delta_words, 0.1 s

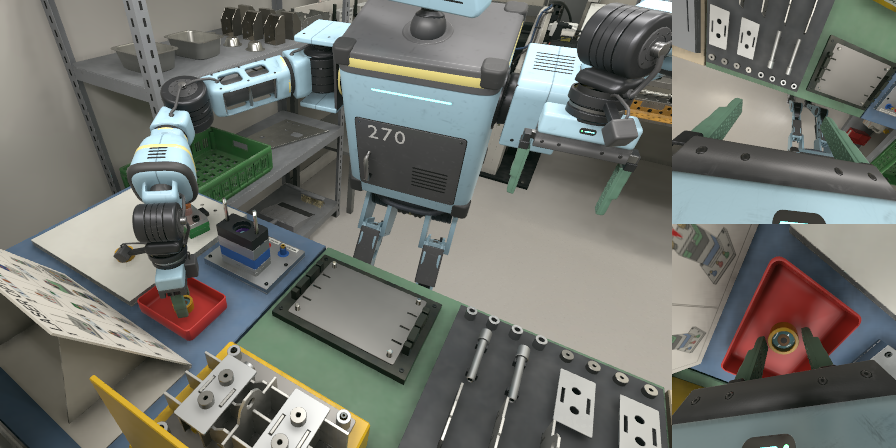R -299 641 555, 0 100 0, -25 0 97, 48. L 333 305 484, 0 100 0, -91 0 42, 110. Base. Camera 648, 2 61 79, 100 -3 0

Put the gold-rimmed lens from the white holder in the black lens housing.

R left 1 up 7 near 1 L right 0
